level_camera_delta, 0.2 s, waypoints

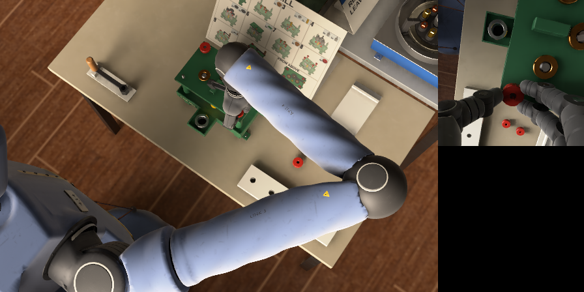R -20 1529 540, -1 100 0, 45 0 89, 20, tips 0 -22 175, 15 22 177, -15 19 177. Base. Camera 2509, -5 96 28, 100 5 0

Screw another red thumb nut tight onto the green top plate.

R502501500500500500485t500507498i500493498m500495499 B500500500
